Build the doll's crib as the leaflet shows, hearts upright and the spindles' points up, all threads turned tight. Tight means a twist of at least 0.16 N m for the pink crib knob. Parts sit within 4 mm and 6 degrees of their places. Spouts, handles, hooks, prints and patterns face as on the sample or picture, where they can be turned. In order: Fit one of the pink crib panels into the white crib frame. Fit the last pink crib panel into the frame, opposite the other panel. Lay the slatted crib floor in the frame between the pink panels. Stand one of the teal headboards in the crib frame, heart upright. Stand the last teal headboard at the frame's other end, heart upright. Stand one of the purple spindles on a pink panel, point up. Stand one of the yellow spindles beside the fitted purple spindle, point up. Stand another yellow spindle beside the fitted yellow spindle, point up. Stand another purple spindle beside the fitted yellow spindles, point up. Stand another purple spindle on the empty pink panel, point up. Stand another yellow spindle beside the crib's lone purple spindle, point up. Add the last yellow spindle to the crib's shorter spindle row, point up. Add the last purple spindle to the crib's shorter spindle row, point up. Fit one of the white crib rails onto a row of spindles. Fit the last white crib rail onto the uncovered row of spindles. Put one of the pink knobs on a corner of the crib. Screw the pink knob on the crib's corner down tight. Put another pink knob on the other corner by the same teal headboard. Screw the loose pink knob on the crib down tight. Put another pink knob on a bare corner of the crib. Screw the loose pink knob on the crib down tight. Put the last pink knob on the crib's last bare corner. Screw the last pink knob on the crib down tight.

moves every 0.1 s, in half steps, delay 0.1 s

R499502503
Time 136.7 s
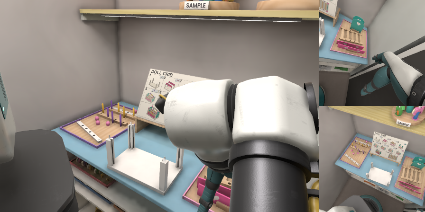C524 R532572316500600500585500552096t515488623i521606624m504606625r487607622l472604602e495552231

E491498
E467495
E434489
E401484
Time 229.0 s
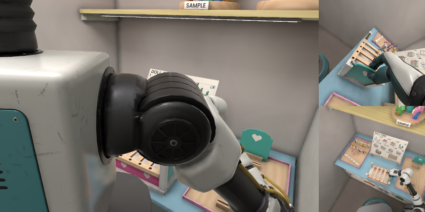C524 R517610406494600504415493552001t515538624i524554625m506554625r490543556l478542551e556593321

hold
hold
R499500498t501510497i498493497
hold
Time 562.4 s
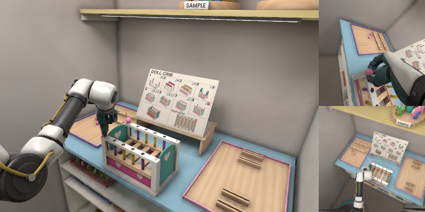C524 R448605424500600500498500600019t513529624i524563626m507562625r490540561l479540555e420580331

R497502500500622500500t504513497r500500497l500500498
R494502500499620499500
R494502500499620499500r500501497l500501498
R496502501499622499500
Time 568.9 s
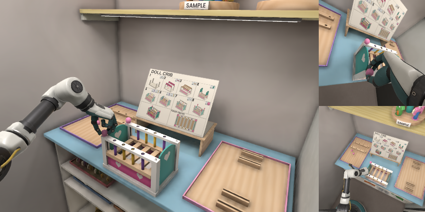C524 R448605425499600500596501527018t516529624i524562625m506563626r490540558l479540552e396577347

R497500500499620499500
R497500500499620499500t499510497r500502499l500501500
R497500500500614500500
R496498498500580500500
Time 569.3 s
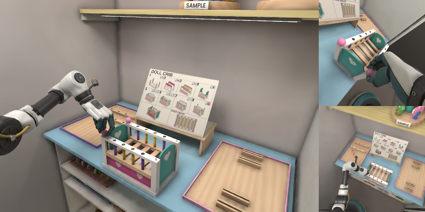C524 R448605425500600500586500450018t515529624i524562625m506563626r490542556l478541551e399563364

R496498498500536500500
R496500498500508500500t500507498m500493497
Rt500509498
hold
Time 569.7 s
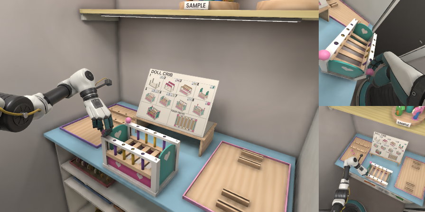C524 R448605425500600500571500429019t515529624i524562625m506563626r490542556l478542551e401558368

Rt500505499i499497499m500496499
R496500498500494500500t500501500i500499500m500499500
R497500500500490500500t500498500i500502500m500502500
R497502500501486501500t500496500i500504500m500504500
R497502500501466501500t499496500i500504500m500504500
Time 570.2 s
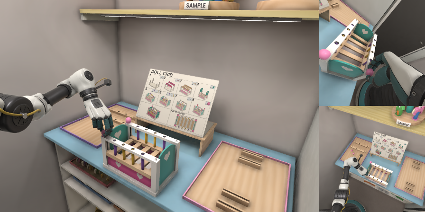C524 R448605425500600499573499432022t515528624i524564626m506564626r490542556l478542551e401560367

R497502500501428501500t500498500m500503500
R497502500500396500500i500504500m500503500r500499502l500499501
R499502499501384499500m500502499r500500503l501498502
R500502497501380499500r500499504l501498503
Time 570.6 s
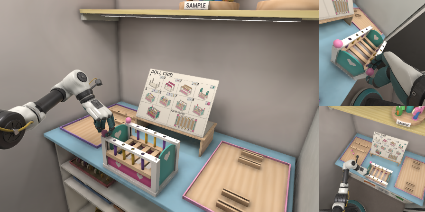C524 R447605425499600500597501476029t515525624i524568626m506568626r490542557l478541552e396572354

R500502497501380499500r500497504l501499506
R499500499501382499500r500499506l500499505
R499500499501380499500
R499500499501380499500l500500502
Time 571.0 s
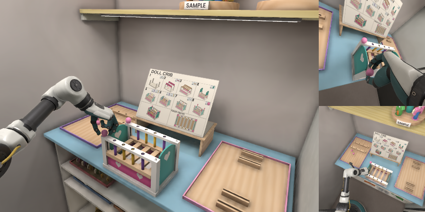C524 R448605425499600500585501553030t515525624i524570626m506569625r490540563l479539558e399581339

R499502499500380500500r500500502l500500502
R499502501500380500500
R499502501500380500500
R497502500501380501500
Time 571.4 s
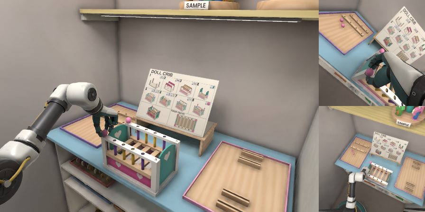C524 R448605425501600500521500598030t515525624i524570626m506569625r490540566l478539560e416581331

R499502499500380503500
R499500499500378503500l501500500
R500500500499378501500
R499498501499382501500
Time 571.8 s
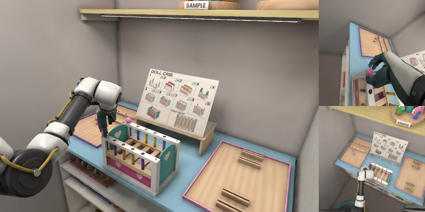C524 R448605425501600500443500582030t515525624i524570626m506569625r490540566l479539560e431572338

R497498500500390503500
R497498500500402503500
R499500499499436501500
R497498500
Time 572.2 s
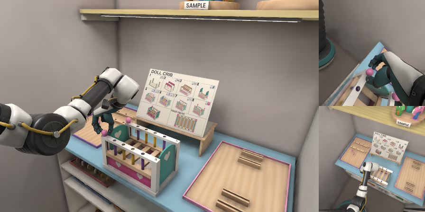C524 R448605425500600500404500526030t515525624i524570626m506569625r490540566l479539560e432559356

R497500497
R499500499501500499500
hold
hold
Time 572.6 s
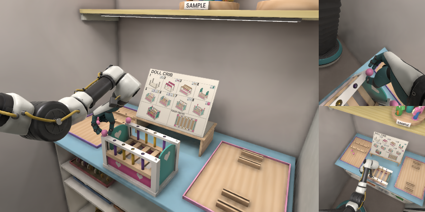C524 R448605425500600500402500521030t515525624i524570626m506569625r490540566l479539560e431558356

R499500499i499498500m500499500
R499500499500502500500t500504500i499494500m500495500
hold
R497500500500506500500i500494500m500495500
R497500500500508500500t500503500i500494500m500495500
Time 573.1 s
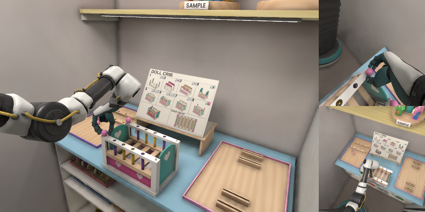C524 R448605425500600500402500522023t515528624i523565626m506565625r490540566l479539560e431559356

R497502497500512500500t500498500i500499499m500495500
R497502497500520500500i500500499m500495500
R499502499500552500500t500503499i500496499m500499499
R500502500500588500500t501509498i499493499m500497498r500500499l500500498
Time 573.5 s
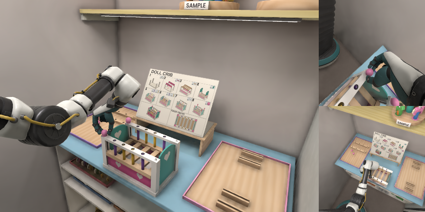C524 R447605425500600500406500533022t515526624i524564625m506562626r490540566l479539560e432563351

R500502497500612500500t501514497i499491498m500495497r500500497
R497502497500618500500t501513497l501500497
R497502497500620500500i498491497m500494497r500500497
R497502500500620500500r500500497l501501497
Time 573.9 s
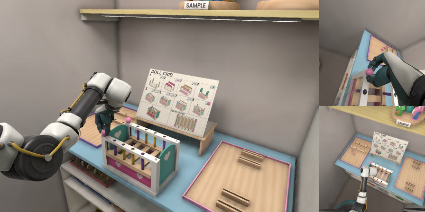C524 R448605425500600499451500587018t514529624i524562626m506562625r490540563l479539557e428576334

R497502500501620499500
R497502500500620497500m499494498r500500497l500500498
R496502498499622499500t503512497r500500497l500500498
R496502498499620499500
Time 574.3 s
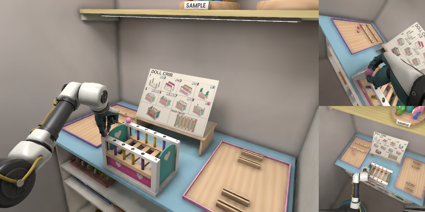C524 R448605425500600500528500596018t514529624i524562625m506561625r490540560l479540555e410582333

R497502500499622499500r500501497l500501498
R497502500499620499500
R496502501499622499500
R496502501499620499500m500496498r499501499l500501499
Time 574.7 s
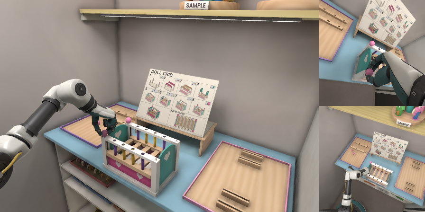C524 R448605424499600500589501546018t515528624i523562625m506561625r490541557l479541552e397579344

R496502501499620499500
R494502502499620499500
R494502502499620499500r500502499
R496500501499616499500
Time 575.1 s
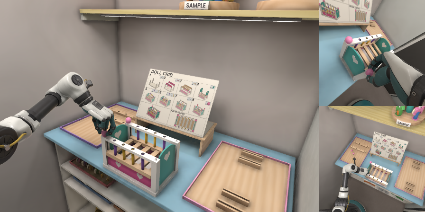C524 R448605424499600501595501469018t514529624i523562625m506562625r490542556l478541552e398567360

R497500500499582499500
hold
hold
hold
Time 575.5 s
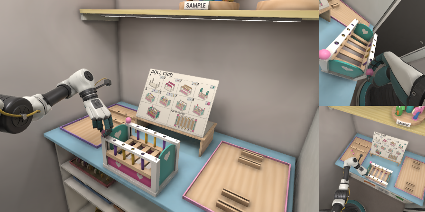C524 R448605424501600500571500430018t514529624i523562625m506562625r490543556l478541551e401559367

R497500503499498501500t503509498i499493498m500496499
R497500503499494501500t501503499i500497499m500498499
R497500503500490500500t500499500i500501500m500501500
R497502500501478499500t500497500i500503500m500503500
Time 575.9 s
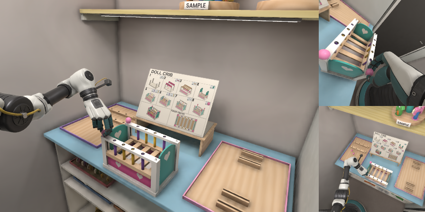C524 R448605424500600499573500431019t514528624i524563626m506562625r490543556l478541551e401559367

R497502500501444501500t500495500i500505500m500505500
R497504500501408501500
R497502500500386500500t500498500
R497502497500382497500
